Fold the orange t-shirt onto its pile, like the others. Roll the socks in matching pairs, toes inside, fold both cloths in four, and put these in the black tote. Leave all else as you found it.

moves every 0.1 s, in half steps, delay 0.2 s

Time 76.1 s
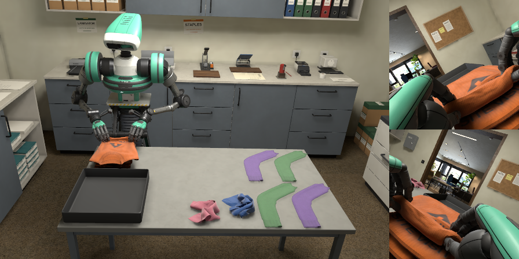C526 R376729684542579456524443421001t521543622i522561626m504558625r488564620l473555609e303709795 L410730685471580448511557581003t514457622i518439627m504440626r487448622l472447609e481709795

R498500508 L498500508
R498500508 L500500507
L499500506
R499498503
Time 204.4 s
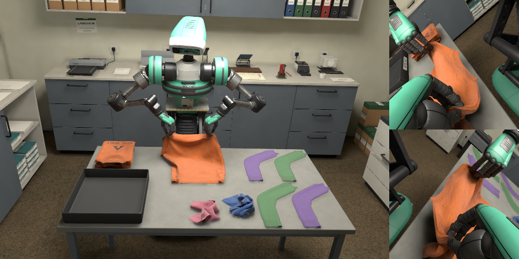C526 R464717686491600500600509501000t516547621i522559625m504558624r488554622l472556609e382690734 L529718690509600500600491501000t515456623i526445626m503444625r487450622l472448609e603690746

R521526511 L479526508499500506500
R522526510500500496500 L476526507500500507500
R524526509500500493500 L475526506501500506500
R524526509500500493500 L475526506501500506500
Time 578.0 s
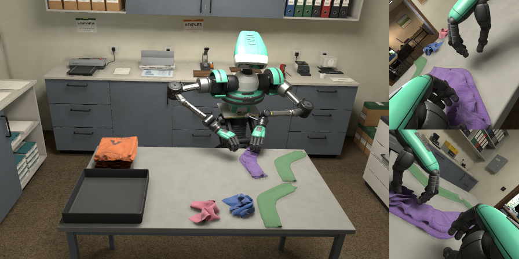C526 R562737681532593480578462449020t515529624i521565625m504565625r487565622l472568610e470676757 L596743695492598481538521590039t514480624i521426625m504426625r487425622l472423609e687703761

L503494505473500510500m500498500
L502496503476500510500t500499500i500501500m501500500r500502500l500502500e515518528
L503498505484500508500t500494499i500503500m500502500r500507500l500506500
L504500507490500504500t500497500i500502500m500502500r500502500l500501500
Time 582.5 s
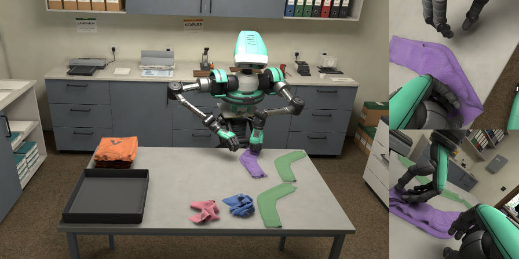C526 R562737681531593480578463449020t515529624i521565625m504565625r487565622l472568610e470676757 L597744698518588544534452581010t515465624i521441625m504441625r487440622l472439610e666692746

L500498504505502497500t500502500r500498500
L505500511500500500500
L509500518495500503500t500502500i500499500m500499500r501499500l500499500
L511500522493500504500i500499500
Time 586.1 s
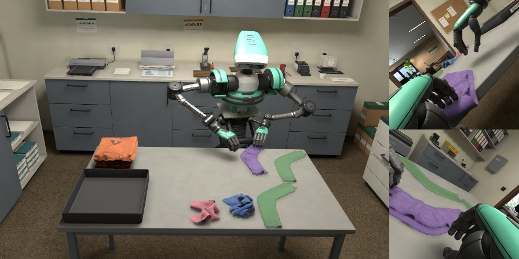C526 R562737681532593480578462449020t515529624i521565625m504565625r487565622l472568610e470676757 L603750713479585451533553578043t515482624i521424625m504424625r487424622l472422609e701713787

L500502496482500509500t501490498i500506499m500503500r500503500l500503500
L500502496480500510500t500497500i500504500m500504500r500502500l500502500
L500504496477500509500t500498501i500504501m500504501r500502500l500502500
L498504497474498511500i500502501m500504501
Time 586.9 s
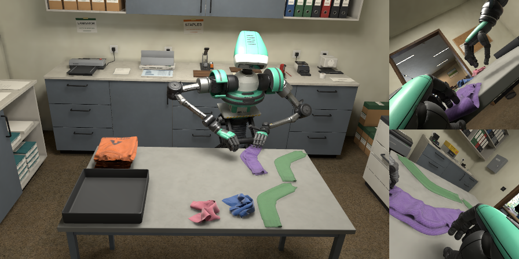C526 R562737681531593480578462449020t515529624i521565625m504565625r487565622l472568610e470676757 L602751711469562428524578557029t515475624i521432626m504430626r487432622l472429609e697722797

L500500500l500497500
Lt500502500
hold
L500498500t500498500i500503500m500502500r500503500l500502500
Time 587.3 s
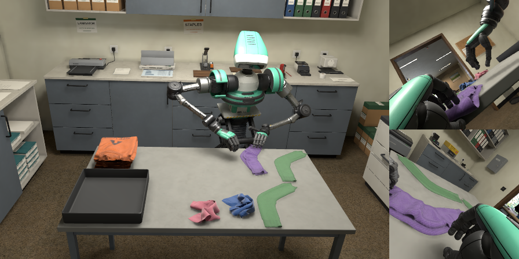C526 R562737681531593480578462449020t515529624i521565625m504565625r487565622l472568610e470676757 L602751710469560426523580555027t515474625i521432625m504432626r487431622l473430609e697722797

L500496500503500498500t500495499i500502499m500502499r500506500l500506500
L500494500505500497500t500498500i500502500m500503500r500503500l500502500
L500492500508500498500t500498500i500501500m500501500r500505500l500504500
L500492500510500496500t501488497i499507499m500503499l500503500
L500492500511500495500t502477492i499513496m500507497l500504500
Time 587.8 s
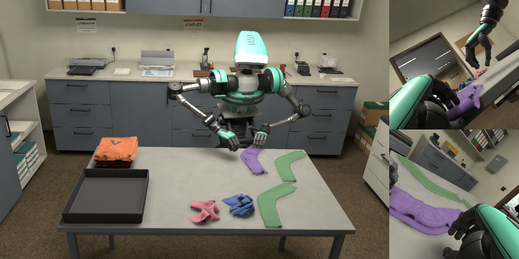C526 R562737681531593480578462449020t515529624i521565625m504565625r487565622l472568610e470676757 L602750710470562428525578557022t515471624i521434625m504434625r487435622l472433609e697722797

L500492500511500495500t503472489i499515495m500509497r500502500
Lt502481492i500512496r500502500l500502500
Lr500503500l500502500
Lt501486494i500512496m501505499l500503500
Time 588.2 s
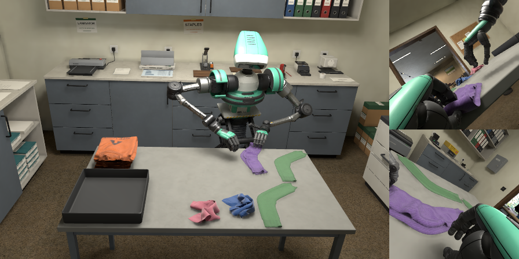C526 R562737681531593480578462449020t515529624i521565625m504565625r487565622l472568610e470676757 L602749711471568433526573563004t516458620i520439624m504439624r487439622l472437609e698720795

Lt501489496i499511497r500503500
Lt500492497i499510497m500504499l501502500
Lm500504499l501502500
Lt501490496i500510497m500505499r500502499
Lt501487494i500512496m500506498l500501500
Lt502481491i500515495m500507497
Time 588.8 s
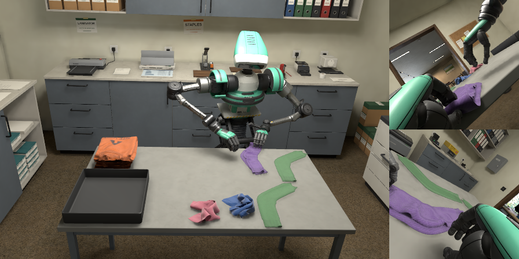C526 R562737681531593480578462449020t515529624i521565625m504565625r487565622l472568610e470676757 L602749711472569433527573563003t517458621i521439625m504441625r487444621l473442609e698720795

Lt502480491i499516495m500507497l500501500
Li499516494
Lt502479490i499517494m501508497r500502500l500501500
Ll500501500
Li499518493l500501500
Lm500509497l500501500
Lt502478490r500501500
Ll500501500
Lr500502500
L500498500502500499500t502477489i498519493m501509496l500501500
L500492496507500496500l500501500
L499484494515500493500
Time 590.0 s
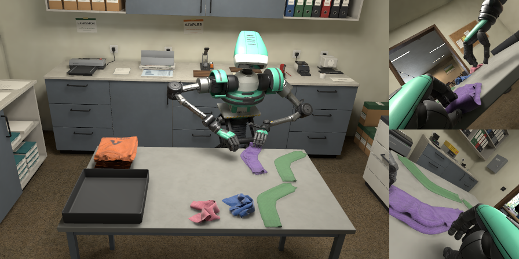C526 R562737681531593480578462449020t515529624i521565625m504565625r487565622l472568610e470676757 L602749711472569433527573563002t517457622i522439626m503442625r487446622l473445609e698720795

L496476493521500492500i499520493m501510496l500501500
L495474491527500490500r500501500
L495476491529500487500i500520492e502462442
L495480491529500487500t502476488r500501500l500501500e499460442
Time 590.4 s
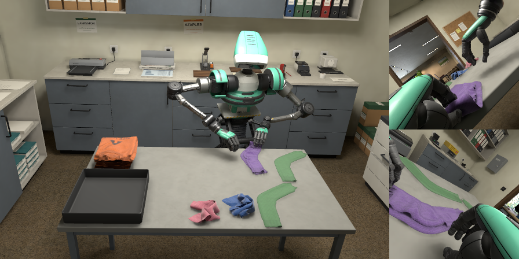C526 R562737681531593480578462449020t515529624i521565625m504565625r487565622l472568610e470676757 L602745710475578442530563572001t517457622i520439626m504443625r487447622l472446609e699717790

L494484490530500488500i500520492
L495486489530500488500
L495488489528502488500
L495490489528502488500
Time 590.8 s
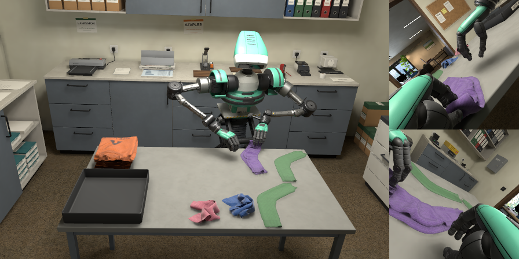C526 R562737681531593480578462449020t515529624i521565625m504565625r487565622l472568610e470676757 L601742708484591463535540584001t517458623i521440626m504443625r487448622l472447609e698708776

L493490488530500488500
L493490488530500488500
L494492487530500488500
L494494487528500488500r500501500
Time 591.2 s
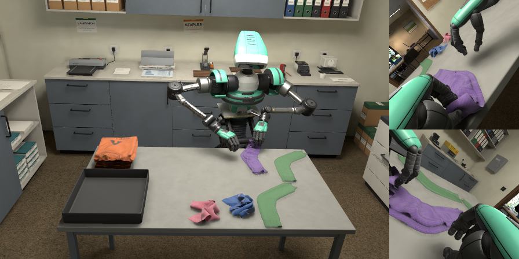C526 R562737681531593480578463449020t515529624i521565625m504565625r487565622l472568610e470676757 L600740706492598480538521590001t517458623i521440626m504443625r487448622l472447609e695703768

L494496487528500488500
L495498489529500487500
L494500487530500488500
L494500487529500489500
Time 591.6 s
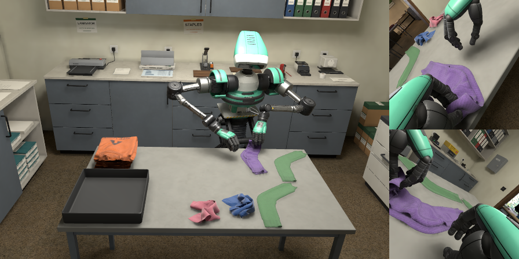C526 R562737681531593480578463449020t515529624i521565625m504565625r487565622l472568610e470676757 L599739704501600502539498592001t517458623i521440626m504443625r487449622l472447609e688698760

L494502487528500488500e461480467
L494504487528500488500e457480468
L493506485528500488500
L494506487528500488500
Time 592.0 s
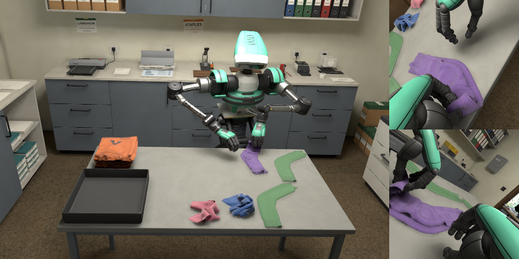C526 R562737681531593480578463449020t515529624i521565625m504565625r487565622l472568610e470676757 L598740702510597523538475589001t517458623i521441626m504443625r487449622l472447609e680694752

L494506487528500488500
L495508489528500488500
L495514489528500488500
L496516490526500489500
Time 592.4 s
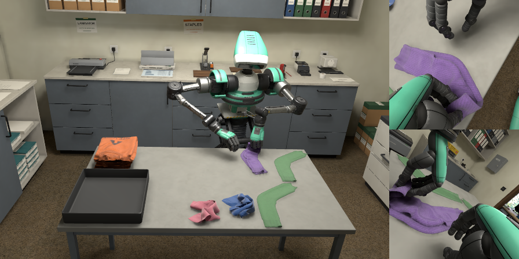C526 R562737681531593480578463449020t515529624i521565625m504565625r487565622l472568610e470676757 L598741700518588543535453581001t517458623i521441626m504443625r487449622l472447609e670692747

L496514493521500492500
L498510497513500494500
L499506498505500497500
hold
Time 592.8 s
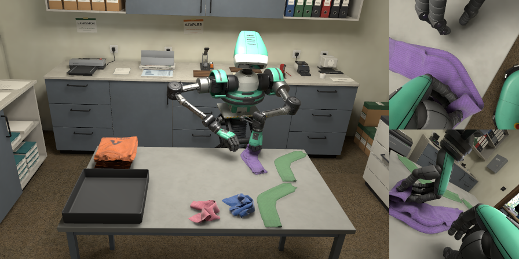C526 R562737681531593480578463449020t515529624i521565625m504565625r487565622l472568610e470676757 L597744699524578558531437571001t517458623i521441626m504443625r487449622l472447609e658691743

hold
hold
L499498498492500502500t501478490i499517494m500508497r500499500l500499500
L498498497485500507500t500490496i499510496m500503498r500496500l500496500
L498498497484500508500t498506501i499499499m500496500r501493499l500491500
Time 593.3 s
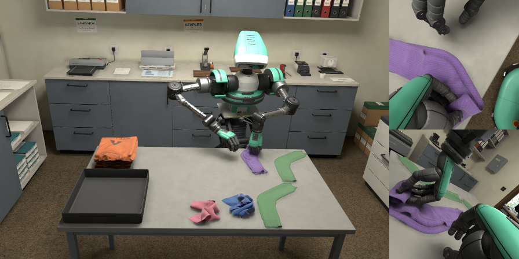C526 R562737681531593480578462449020t515529624i521565625m504565625r487565622l472568610e470676757 L597744699525577559530436571001t517458623i521441626m504443625r487449622l472447609e656691743

L500496496484500508500t498507502i500500499m501498500r500493500l500494500
L498496497482500509500t498513502i500495500m501492500r500492500l500493500
L498498497477500509500t499508501i500497500m500497500
L498498497477500509500t499510500i500493500m500493500r500492500l500492500
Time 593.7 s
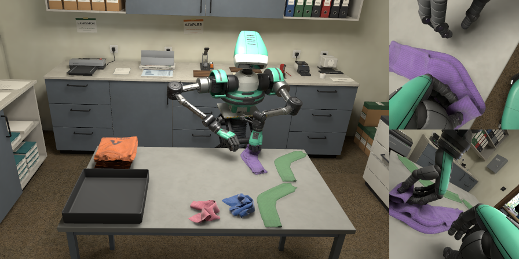C526 R562737681532593480578462449020t515529624i521565625m504565625r487565622l472568610e470676757 L596744697521584550533446577007t516463624i521440625m504441625r488443621l472440609e662692744

L500498496480500510500t500501500i500499500m500499500r500497500l500497500
L500498496484498508500t500504500i500494500m500494500r500493500l500493500
L498498497485500507500t501500500i500498500m500498500r500497500l500497500e520498506
L497498495487500506500t500506500i500493500m500493500r500493500l500493500
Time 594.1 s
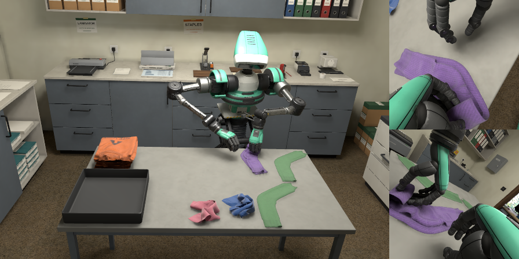C526 R562737681532593480578462449020t515529624i521565625m504565625r487565622l472568610e470676757 L596744696515592536536461585024t514473625i521435625m504435625r487435621l472433609e668693747

L497498495487500506500
hold
hold
L500500500
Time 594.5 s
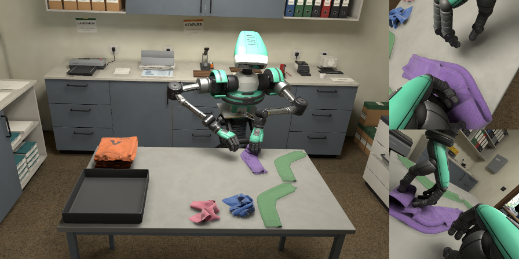C526 R562737681532593480578462449020t515529624i521565625m504565625r487565622l472568610e470676757 L595744694510596525538473589035t515478625i521428625m504428625r487428621l472426609e672694748

hold
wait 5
L501496502489500505500m500501500
L502494503477500509500
L504494507474500511500
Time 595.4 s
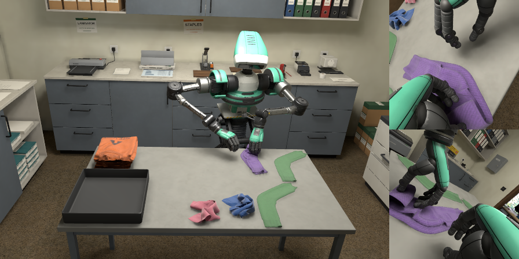C526 R562737681532593480578462449020t515529624i521565625m504565625r487565622l472568610e470676757 L595743694509597522538476589036t514479625i521428625m504427625r487427621l472425609e674694749

L504492507474500511500
L503492505474500511500i500501500
L501494506474500511500i500501500m500499500
L501494506474500511500i500501500
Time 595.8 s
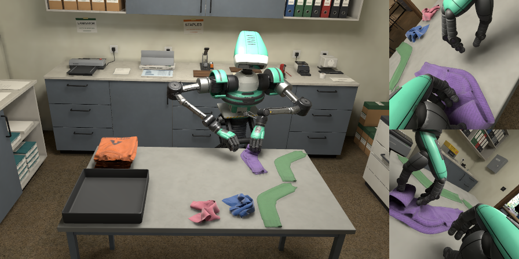C526 R562737681532593480578462449020t515529624i521565625m504565625r487565622l472568610e470676757 L595742694501600502539497592036t514479625i521428625m504428625r487427621l472425609e681697754

L501494506474498511500t501501500i500499500r500499500l500499500
L503494505474498511500
L502496503474500511500i500498500m500499500r500499500l500498500
L502496503476500510500r500499500e520514525
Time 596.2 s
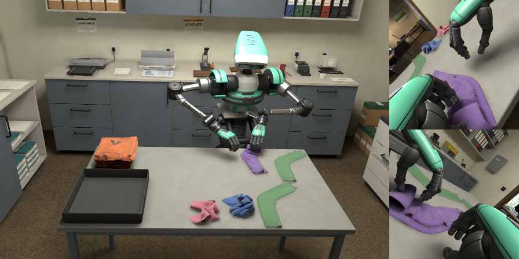C526 R562737681532593480578462449020t515529624i521565625m504565625r487565622l472568610e470676757 L595741695493598483538519591037t515479625i521428625m504427625r487426621l472425609e687701760

L500494504477500509500t500502500i500498500m500498500r500498500l500498500
L501494506477500509500m500498500
L503496505477500509500
L502496503479500508500t500502500i500498500m500498500r500498500l500498500
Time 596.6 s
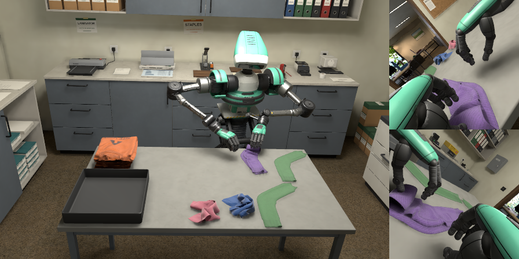C526 R562737681532593480578462449020t515529624i521565625m504565625r487565622l472568610e470676757 L595739695486593466536537586041t515481625i521425625m504425625r487425621l472423609e691705765

L502496503481500507500t500499500i500501500m500501500r500501500l500501500
L500496504484500508500i500501500
L501498506487500506500t500496500i500503500m500503500r500503500
L504502507489500505500t500495499m500501500r500506500l500506500
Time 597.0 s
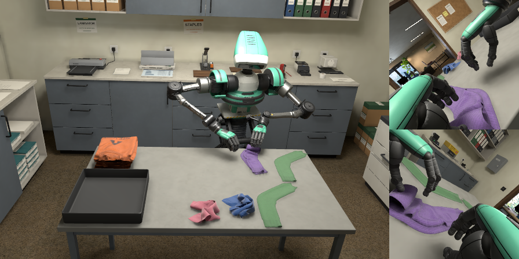C526 R562737681532593480578462449020t515529624i521565625m504565625r487565622l472568610e470676757 L595738695481587454534550580042t515481625i521425625m504425625r487424621l472422609e692708769

L504502507489500505500t500490498i500504499m500502499r500506500l500506500
L504502507489500505500t500497500i500504500m500504500r500503500l500503500
L502500508487500506500t500494499i500503500m500502500r500503500l500503500
L502502508485500507500t500502501i500500501
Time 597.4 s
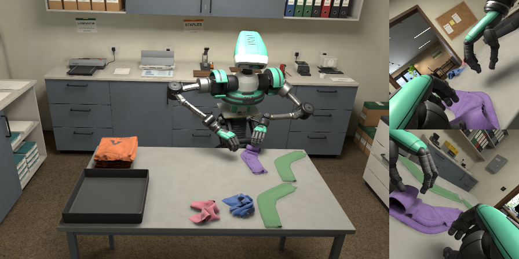C526 R562737681532593480578462449020t515529624i521565625m504565625r487565622l472568610e470676757 L596738696478582447532558575031t515474624i521429625m504427625r487430621l472428609e693712774

L502502508484500508500t500498500i500504500m500505500r500504500l500504500
L505502509482500509500i500505500m500505500
L505504509479500508500t500496500i500506500m500505500r500504500l500504500e500520531
L505504509477498509500t500498500i500501500m500501500r500504500l500504500
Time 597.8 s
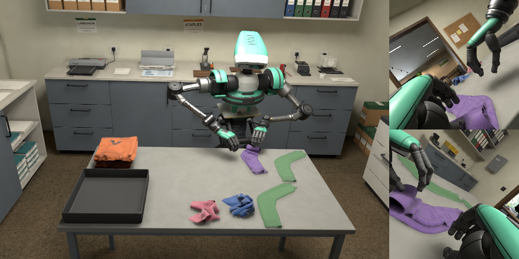C526 R562737681532593480578462449020t515529624i521565625m504565625r487565622l472568610e470676757 L596738698473574438529567568026t515473624i521432625m504432625r487434621l472431609e694716780

L502504508479500508500t501491498i500505499m500502499r500504500l500505500
L501502506492500502500t499500500i500502500m500502500r500501500l501501500
L500500500508500498500t500498500i500502500m500501500r500503500l501503500
L499498498517500494500t500491497i500505498m500503499
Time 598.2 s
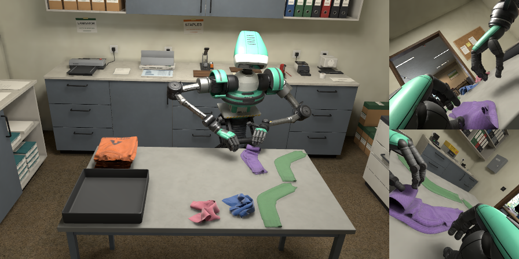C526 R562737681531593480578462449020t515529624i521565625m504565625r487565622l472568610e470676757 L597739699470563428525578558016t516467623i521437625m504435625r487438621l472437609e694721787

L499498498521500492500t500499501i500502500m500504500r500501500l500501500
L498498501520500490500t500499500i500502500m500501500r500502500l500502500
L498498501522500489500t499505502i500498501m500500501r500499500l500499500
L499496498523500491500t500500501i500499500r500502500l500502500
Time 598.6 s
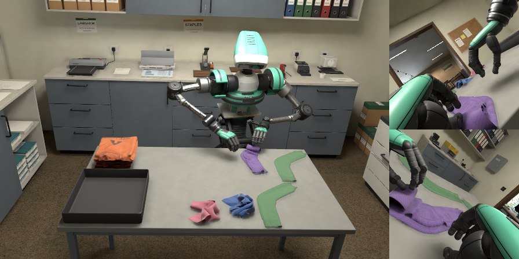C526 R562737681531593480578462449020t515529624i521565625m504565625r487565622l472568610e470676757 L597739699474574438529568568010t515465624i521440625m504439625r487440622l473438609e695717782

L499498498524500490500t501494498i500502499m500502499r500499500l500499500
L499500498526500489500t500499500i500499500m500501500
L499498498526502489500t500496499i500502500m500501500r500499500l500499500
L499498498526502489500t499503501i500499501m500501501
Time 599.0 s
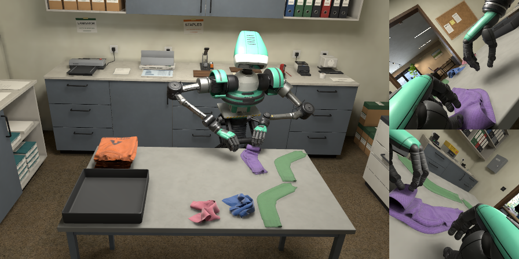C526 R562737681531593480578462449020t515529624i521565625m504565625r487565622l472568610e470676757 L597740699480585452533552579007t516462623i521441624m504439625r487440622l473438609e694711775

L498498497529500489500t500499500m500501500
L498498497529500489500t501494498i500503499m500502499
L498498497528500488500t500502501i500501500m500501500e485464460
L498500497529500487500
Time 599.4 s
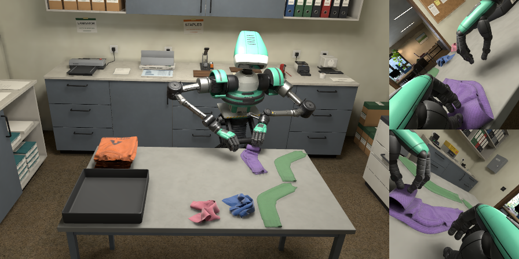C526 R562737681531593480578462449020t515529624i521565625m504565625r487565622l472568610e470676757 L597740699487595470537532587006t515462623i521441625m504440625r487440622l473438609e692705767

L498500497529500487500
L498500497530500488500
L498500497529500489500t500501500i500499500
L498500497528500488500t500501500
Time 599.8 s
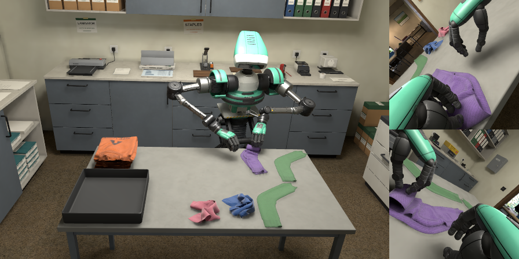C526 R562737681531593480578462449020t515529624i521565625m504565625r487565622l472568610e470676757 L597740699497600492539509592009t515465625i521441625m504441625r487440622l473438609e688699759

L498500497526500489500
hold
L500500500505500497500
L501500502
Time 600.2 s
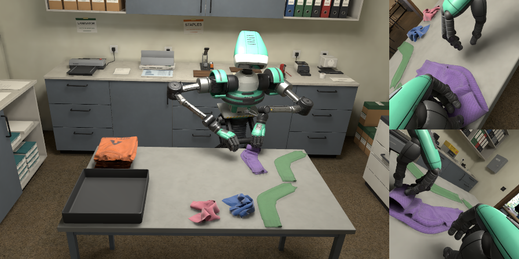C526 R562737681531593480578462449020t515529624i521565625m504565625r487565622l472568610e470676757 L597740699504600509539491592010t515466625i521440625m504441625r487440622l473438609e682696754

L501500502500500500500
hold
Lt500501500m500499500r500499500l500499500
L499500498510500496500
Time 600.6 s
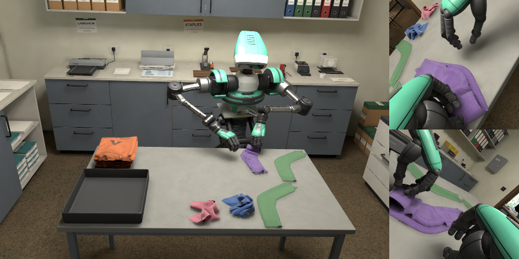C526 R562737681531593480578462449020t515529624i521565625m504565625r487565622l472568610e470676757 L597740700504599509539490592010t515466625i521440625m504441625r487440622l473438609e682696754

L498502497521500492500i500499500
L498502497524500490500
L499502498524500490500t500501500i500499500m500499500r500499500l500499500
L499500498523500491500i500499500
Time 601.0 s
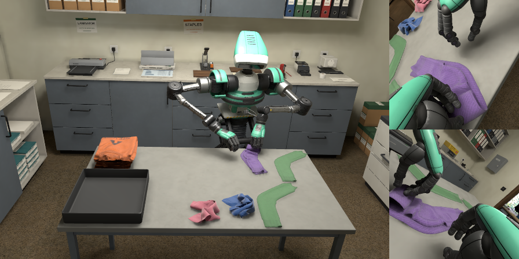C526 R562737681531593480578463449020t515529624i521565625m504565625r487565622l472568610e470676757 L597741700508598519538480590012t515467625i521440625m504440625r487439622l473437609e680695752

L499502498523500491500t500502500i500498500m500498500r500498500l500498500
L499502498520500490500
L499502498516500492500t500502500i500498500m500498500r500498500l500498500
L504502507505500497500
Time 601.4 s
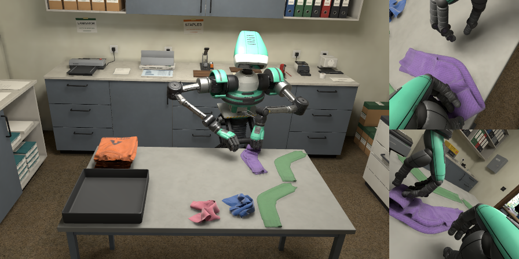C526 R562737681531593480578463449020t515529624i521565625m504565625r487565622l472568610e470676757 L597741700515592535536462585015t515468625i521438625m504438625r487438622l473436609e673693748

L509500518494500501500t500502500i500498500m500498500r500498500l500498500
L512500523489500505500i500499500
L510500524487500506500t501502500i500498500m500498500r500498500l500498500e537500517
L509500523489500505500i500499500
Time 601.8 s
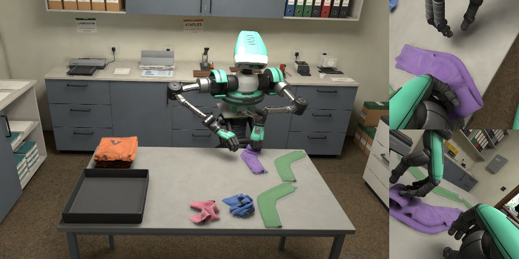C526 R562737681532593480578462449020t515529624i521565625m504565625r487565622l472568610e470676757 L598742702516592537535460584019t514470625i521436625m504436625r487436622l473434609e672693748

L509500523491500505500t500502500i500498500m500498500r500498500l500498500
L509500523491500505500t500501500
L509500523490500504500t500502500i500498500m500498500r500498500l500498500
L510500524492500502500
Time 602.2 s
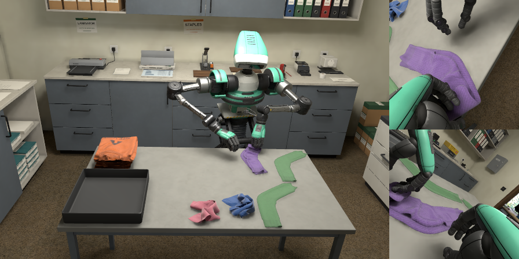C526 R562737681532593480578462449020t515529624i521565625m504565625r487565622l472568610e470676757 L600742707512595529537468587023t515472625i521434625m504434625r487434622l472432609e679693751

L509500523490500504500t500502500i500498500m500498500l500498500
L506502517484500508500m500499500r500499500
L505504511477500509500t500502500i500498500m500498500r500498500l500498500
L505504509476500510500
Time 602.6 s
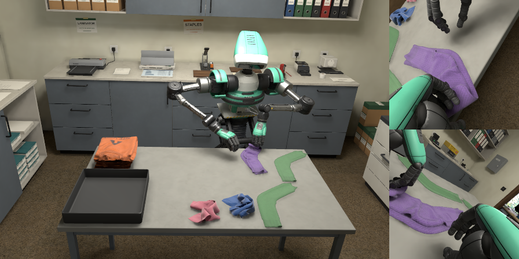C526 R562737681532593480578462449020t515529624i521565625m504565625r487565622l472568610e470676757 L602742711509597521538477590027t515474625i521432625m504432625r487432622l472430609e685695755

L502504508474500511500t500502500i500498500m500498500r500498500l500498500
L502504508476500510500t500502500
L502504508477500509500t500502500i500498500m500498500r500498500l500498500
L504506507480500510500t500503500i500498500m500498500r500498500l500498500
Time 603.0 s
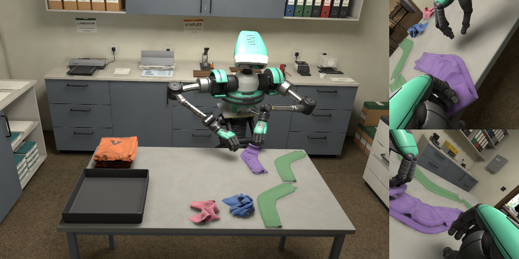C526 R562737681532593480578462449020t515529624i521565625m504565625r487565622l472568610e470676757 L603743712502600503539497592030t515476625i521430625m504430625r487430622l472428609e691698762

L504506507480500510500i500498500m500498500r500498500
L502504508479500508500t500503500i500497500m500497500r500497500l500497500
L502506508481500507500m500498500
L501506506484500508500t500503500i500497500m500497500r500497500l500497500
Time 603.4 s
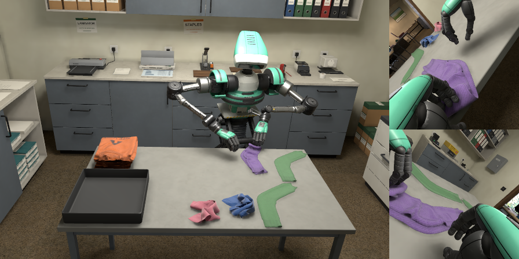C526 R562737681532593480578462449020t515529624i521565625m504565625r487565622l472568610e470676757 L603744713495599487539514591035t515478625i521428625m504428625r487427622l472426609e696701768

L502506503484500508500e512508523
L502508503482500509500
L502508503477500509500t501502500i500499500m500499500r500499500l500499500
L502508503476500510500
